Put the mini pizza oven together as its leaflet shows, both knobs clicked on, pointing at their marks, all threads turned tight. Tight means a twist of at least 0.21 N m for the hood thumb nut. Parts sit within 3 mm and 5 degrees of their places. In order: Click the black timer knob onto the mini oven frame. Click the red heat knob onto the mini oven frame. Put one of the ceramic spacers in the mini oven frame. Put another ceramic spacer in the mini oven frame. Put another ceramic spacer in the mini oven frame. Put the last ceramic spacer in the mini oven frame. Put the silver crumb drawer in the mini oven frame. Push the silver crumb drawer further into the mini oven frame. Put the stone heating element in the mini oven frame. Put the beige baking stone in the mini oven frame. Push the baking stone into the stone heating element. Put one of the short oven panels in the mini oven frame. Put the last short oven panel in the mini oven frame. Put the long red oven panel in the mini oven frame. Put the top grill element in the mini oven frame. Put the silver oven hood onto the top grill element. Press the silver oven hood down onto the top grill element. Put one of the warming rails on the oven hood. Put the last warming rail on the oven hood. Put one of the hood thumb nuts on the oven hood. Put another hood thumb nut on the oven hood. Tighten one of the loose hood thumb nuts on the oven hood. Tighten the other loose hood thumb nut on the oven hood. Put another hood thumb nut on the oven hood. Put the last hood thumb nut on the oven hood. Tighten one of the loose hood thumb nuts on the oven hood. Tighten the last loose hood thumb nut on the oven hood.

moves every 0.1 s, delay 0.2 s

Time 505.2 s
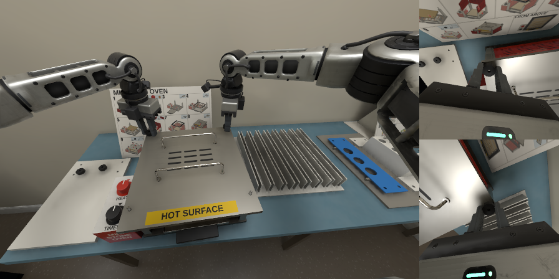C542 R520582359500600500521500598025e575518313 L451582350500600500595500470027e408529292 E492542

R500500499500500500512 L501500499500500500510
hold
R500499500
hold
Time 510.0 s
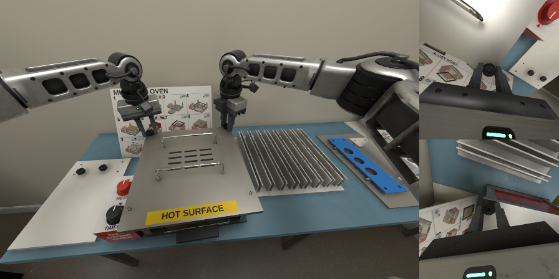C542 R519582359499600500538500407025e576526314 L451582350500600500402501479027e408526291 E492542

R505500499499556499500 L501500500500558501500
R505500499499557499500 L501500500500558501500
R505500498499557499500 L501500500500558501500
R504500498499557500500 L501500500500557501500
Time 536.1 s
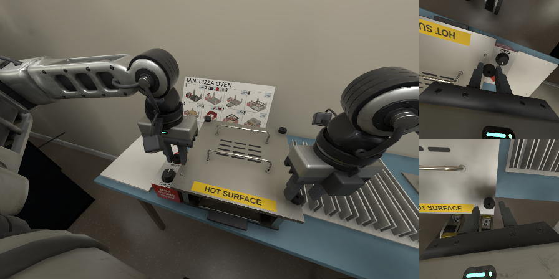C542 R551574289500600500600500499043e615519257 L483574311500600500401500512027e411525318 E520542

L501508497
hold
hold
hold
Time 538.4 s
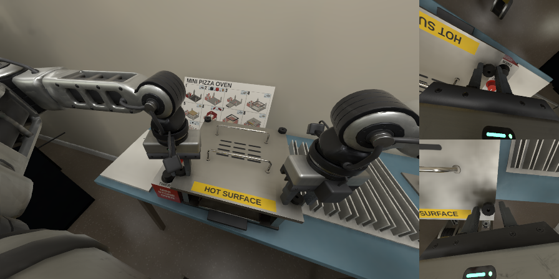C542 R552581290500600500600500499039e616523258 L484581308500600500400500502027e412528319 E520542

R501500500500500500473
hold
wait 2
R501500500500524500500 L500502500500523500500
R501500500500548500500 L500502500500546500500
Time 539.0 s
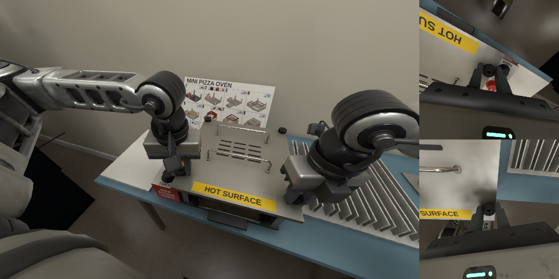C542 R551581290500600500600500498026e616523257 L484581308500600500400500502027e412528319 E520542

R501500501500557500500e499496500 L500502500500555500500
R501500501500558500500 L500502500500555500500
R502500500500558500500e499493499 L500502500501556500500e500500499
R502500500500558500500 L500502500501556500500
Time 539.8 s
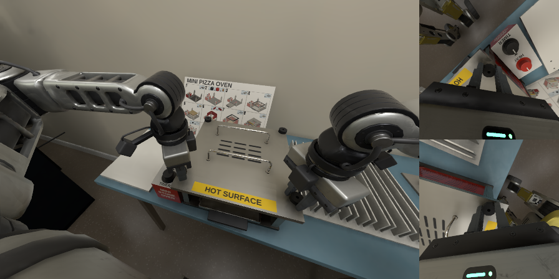C542 R551581290500600500504500400025e616520257 L484581308500600500490500599027e413530319 E520542

R503500498500558500500 L501502499501556500500
R503500497499558500500e501494497 L501502499500556500500e500500499
R502501497499558500500 L501502499500556501500
R502501497499558500500 L501502499500556501500
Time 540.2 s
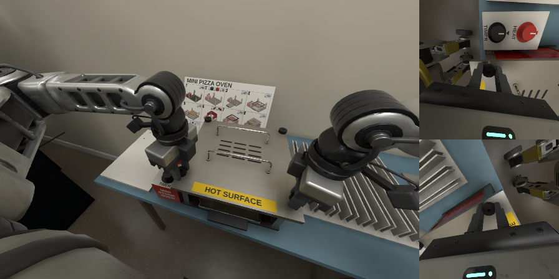C542 R551581290500600501428500431025e615518257 L484581308500600500566500575027e413531319 E520542

R502501496499558500500 L500502498500556500500
R501501496499558500500e498491499 L500502498500556500500
R501501496499558500500 L500502498500556501500
R500501496499558501500 L500502498500556501500e500501501
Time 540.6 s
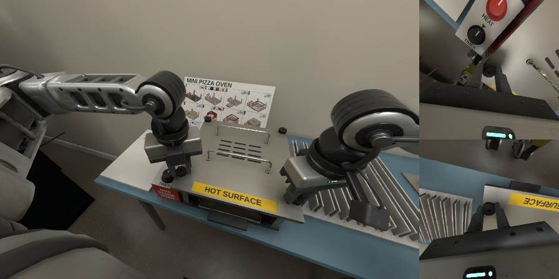C542 R551581290500600501400500509025e615515256 L484581308501600500600499503027e412532319 E520542

R500501496499558501500 L500502498500556501500
R499501496499558501500 L499502498500556501500
R499501497499558501500 L499502498500556501500
R499501497499554501500e498494499 L499502499500553501500e500500500
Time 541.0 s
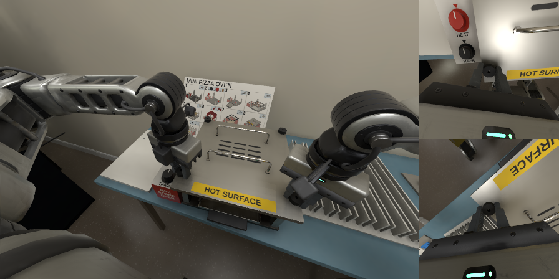C542 R552581290500600501442499581025e614513256 L484581309500600500570500429027e413533319 E520542

R499501498499535501500 L499502499500534501500
hold
hold
L499502499500501500500
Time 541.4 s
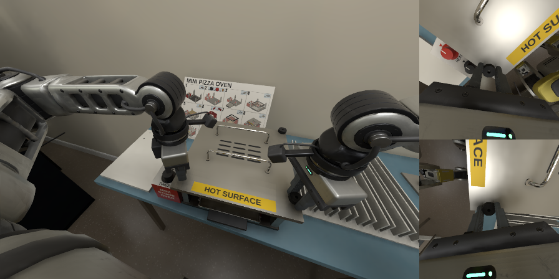C542 R552581290501600500500500600025e613511256 L484581309500600500517500402027e413532319 E520542

hold
hold
R498499498500501501512 L499501499500500501510
R498498498500497501500 L499500499500496501500
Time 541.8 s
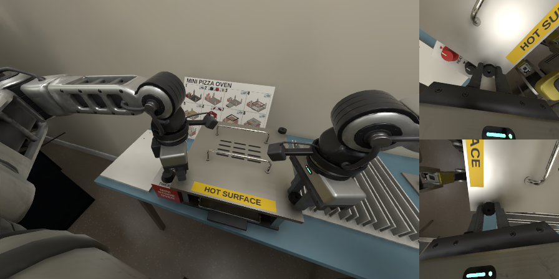C542 R552581290501600500501500600025e613511256 L484581309501600500517500401027e412532319 E520542

R498498499500476501500 L500499500500477500500
R500500500500455500500 L500499500500456499500
R501501500500446500500 L500500500500445499500
R500500500500444500500e500505501 L500500500500443500500e500496501
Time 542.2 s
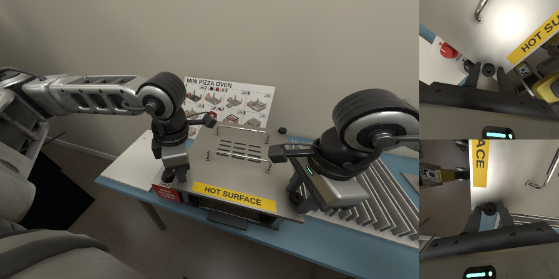C542 R551581290500600500477500597037e614512256 L484581308500600500539500408037e413533319 E520542

R500500500500443500500 L500500500500443500500
R500500500500443500500 L500500500500443500500
R500500500500443500500 L500500500500443499500
R500500500500443500500e500503501 L500500500500443499500e499497498
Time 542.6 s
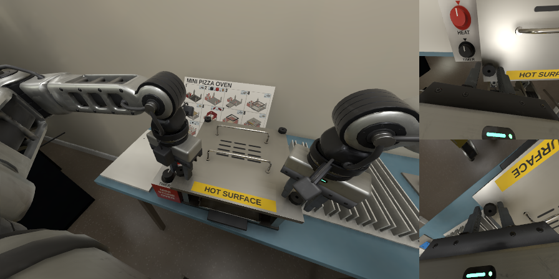C542 R552581290500600500412500548037e615515256 L484581308500600501595500468037e413532319 E520542

R500500500500443500500 L500500500499443499500
R500500500500443500500 L500500500499444500500
R500500500500443500500 L500500500500444500500
R500500500500444500500e501504500 L500500500500443500500e500496501
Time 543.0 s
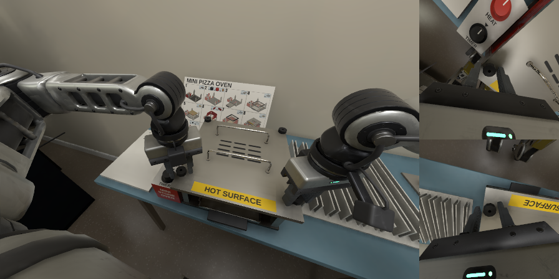C542 R552581290500600500406500466037e615517257 L484581308500600500587500550037e413531319 E520542

R500501500500444500500 L500500500500443499500
R500500500500443500500 L500500500500443499500
R500500500500443500500 L500500500500443500500
R500500500500443500500e501503500 L500500500500443500500e500496500
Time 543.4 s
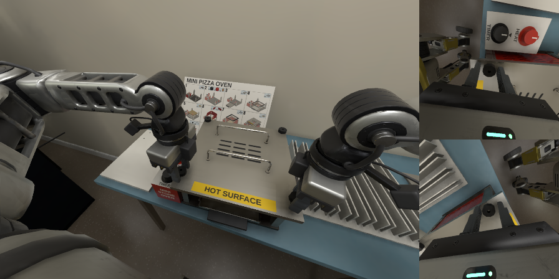C542 R552581290500600500473500404037e616520257 L484581308500600500510500600037e412530319 E520542

R500500500500443500500 L500500500500444500500
R500500500500443500500 L500500500500444499500
R500500500500444500500e501503500 L500500500500443499500
R500500500500444500500 L500500500499443500500
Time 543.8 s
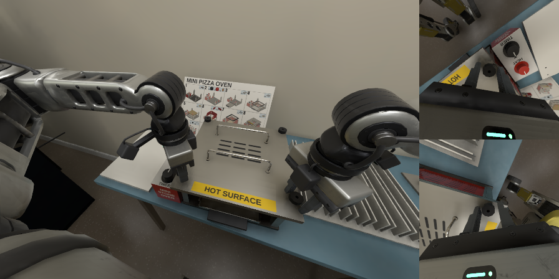C542 R551580290500600500545500411037e616522257 L484581308500600501440500580037e412529319 E520542

R500500500500443500500 L500500500499443500500
R500501500500443500500 L500500500500443500500e500496500
R500500500500443500500 L500500500500443500500
R500500500500443500500e500502500 L500500499500444500500
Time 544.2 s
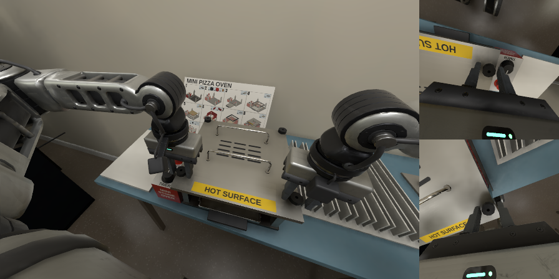C542 R551581290500600500597500474037e616524257 L484581308500600500400500508037e412529319 E520542

R500500500500443500500 L500500500500444500500
R500500500500447499500 L500500500500447499500
R500500500500467499500 L500500500500466499500e500497499
R500500500500488500463 L500500500500488500463
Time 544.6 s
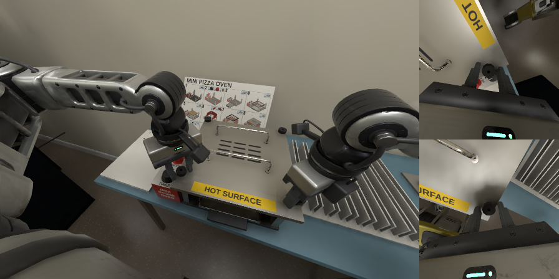C542 R551581289500600500584500555037e616525257 L484581308500600500427500432037e412528318 E520542

hold
hold
hold
R500501499500504500500 L500501499500504500500
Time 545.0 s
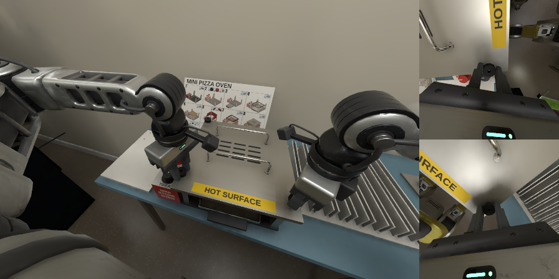C542 R552581290500600500571500570025e616526257 L484582308500600501442501418027e412528318 E520542

R500501499500524500500 L500501499500523500500
R500501499500545500500 L500501499500544501500
R500501500500555500500e500494499 L500501499500555501500
R500501500500557500500 L500501499500558500500e500500499
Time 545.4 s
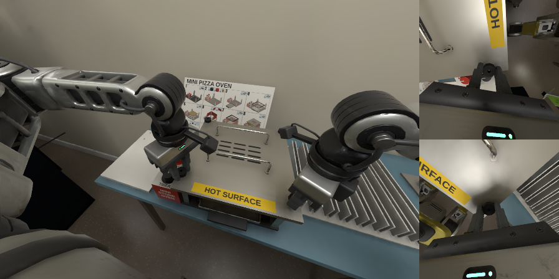C542 R552581290500600500586500552025e616525257 L484582308500600501425501434027e412528319 E520542

R500501500500557500500 L500501499500558500500
R501501500500557501500 L500501499500557501500
R501501500500558500500 L500501499500557501500
R501501500500558500500e500495499 L500501499500557501500
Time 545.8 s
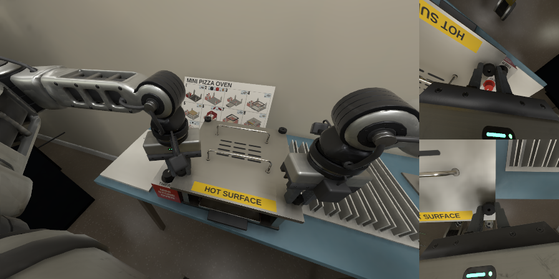C542 R551580290500600500596500471025e616523257 L484581308501600501401500512027e412528319 E520542

R501501500500557500500 L500501499500558501500
R502501499500557500500 L500501499500558501500
R502501499500558500500 L500501499500557501500e499499500
R502501499500558500500e500493498 L500501499500557501500
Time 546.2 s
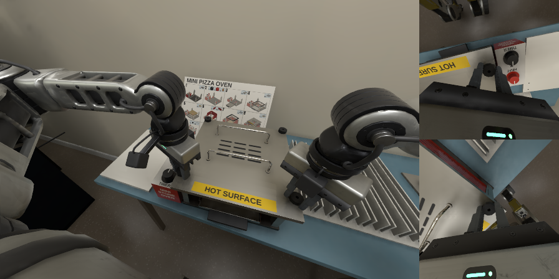C542 R551580290500600500542500409025e616521257 L484581308501600500443500582027e413530319 E520542

R502501499500557500500 L500501499500558501500
R502501498500557500500 L500501499501558501500
R502501498500557500500 L500501499501557500500
R502501498500557500500e500494498 L500501499500557500500
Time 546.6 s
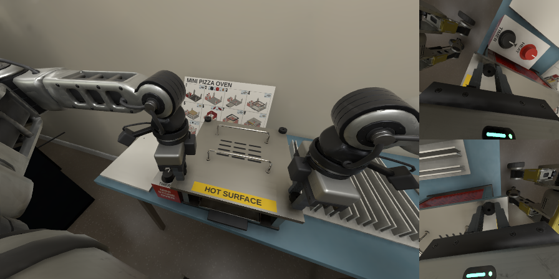C542 R551581290500600500459500409025e616519257 L484581308500600500524500597027e413529319 E520542

R502501497499557500500 L500501499500557501500
R502501497499557500500 L500501499501557501500
R501501497499557500500 L500501499500557500500
R501501497499557500500e499493499 L500501499500557500500
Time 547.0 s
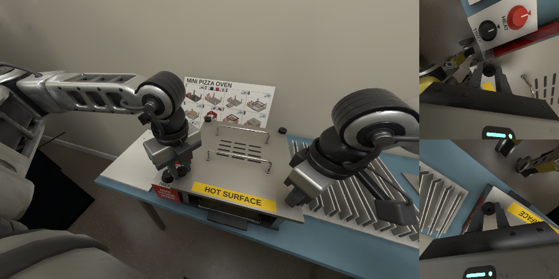C542 R551581290500600501405500470025e615517256 L484581308500600500588500547027e413531319 E520542

R501501497499557500500 L500501499500557501500
R500501497499557500500 L500501499500557501500e500500501
R500501497499558500500 L500501499500557500500
R500501497499557501500 L500501499500557500500
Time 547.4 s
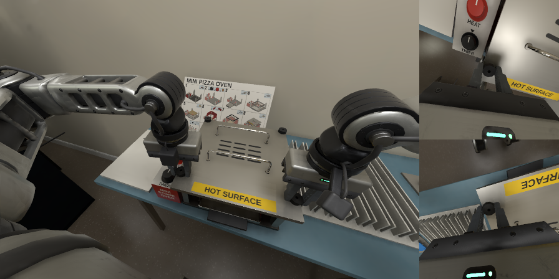C542 R552581290500600501414500551025e615514256 L484581308500600500594500465027e413532319 E520542

R500501497499557501500e498494498 L500501499500557501500
R499501498500553501500 L500501499501553501500e500500501
R499501498500534500500 L500501499501534500500
hold
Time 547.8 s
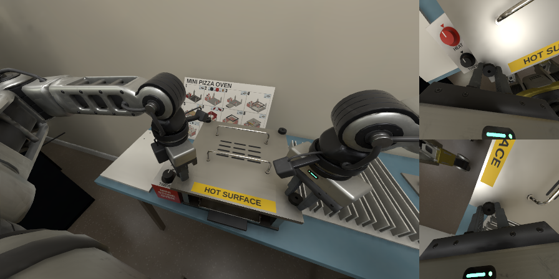C542 R552581290500600500481500598025e614511256 L484581308500600500536500407027e413532319 E520542

R499501498500502501500 L500501499500502500500
hold
hold
R500500500500500500500
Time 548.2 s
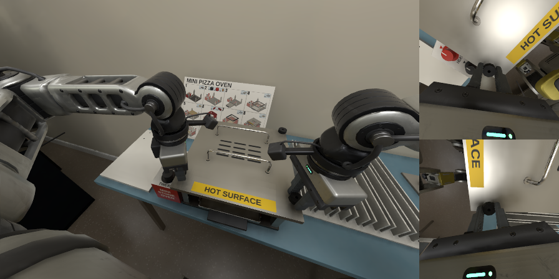C542 R552581290500600500501500600025e614511256 L484581308500600500516500401027e413532319 E520542

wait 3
R500501499500500500512 L500500499500499500510
R499501499500496500500 L500499499500496500500
R499501499500476500500 L500499500500476500500
R500500500500455500500 L500500501500455500500
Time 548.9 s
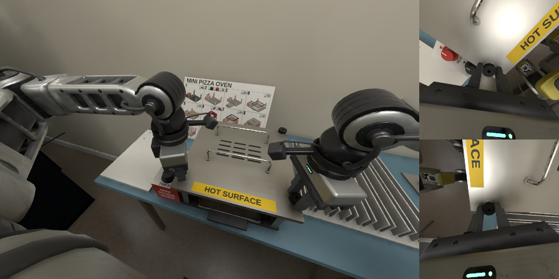C542 R552581290500600500500500600037e614511256 L484581308500600500517500401037e413532319 E520542

R500500500500446500500 L500500501500445500500
R500500500500444500500 L500500500500443500500e499497500
R500500500500443500500 L500500500500443499500
R500500500500443500500 L500500500500443499500
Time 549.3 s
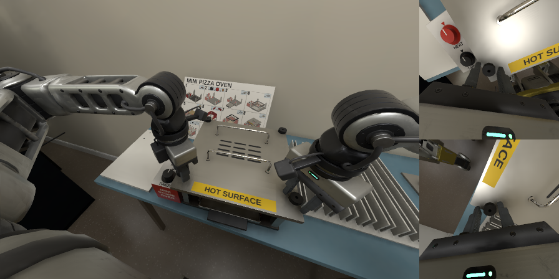C542 R551581290500600500440500580037e615514257 L484581308500600500573500432037e413532319 E520542

R500501500500443500500 L500500500499443500500
R500500500500443500500e500505500 L500500500499443500500e500496499
R500500500500443500500 L500500500500444500500
R500500500500444500500 L500500500500444500500
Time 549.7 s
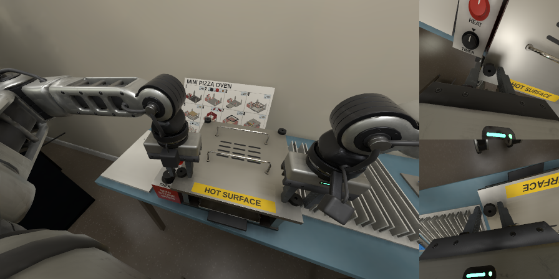C542 R551582290500600500400500508037e615518257 L484582308500600500600500510037e413532319 E520542

R500500500500444500500e501503500 L500500500500443499500
R500500500500443500500 L500500500500443499500
R500500500500443500500 L500500500500443500500e500496500
R500501500500443500500 L500500500500443500500
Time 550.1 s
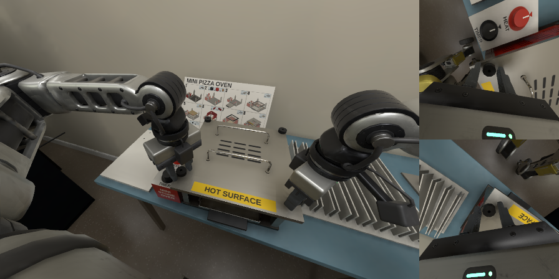C542 R551581290500600500428500431037e615519257 L484581308500600500559500581037e412531319 E520542

R500500500500443500500e501502500 L500500500500443500500
R500500500500443500500 L500500500500443500500
R500500500500443500500 L500500500500444499500
R500500500500444500500 L500500500500444499500
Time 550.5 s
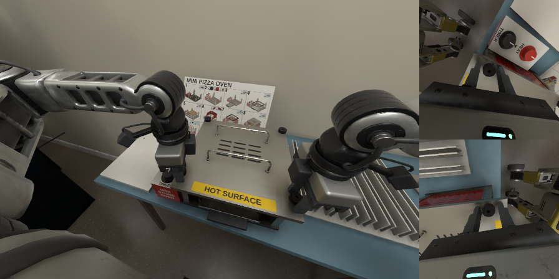C542 R551581290500600500504500400037e616520257 L484581308500600500478500598037e412529319 E520542

R500500501500444500500e499503501 L500500500500443500500e500495501
R500500500500443500500 L500500500499443500500
R500500500500443500500 L500500500500443500500
R500500500500443500500 L500500500500443500500
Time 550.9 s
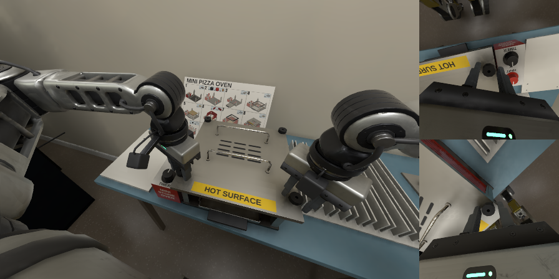C542 R551581290500600500577500437037e616522257 L484581308500600500413500549037e412528319 E520542

R500500500500443500500e499502501 L500500500500444499500
R500500500500443500500 L500500500500443499500
R500500500500444500500 L500500500500443500500e499494500
R501500500500448500500 L500500500499447500500
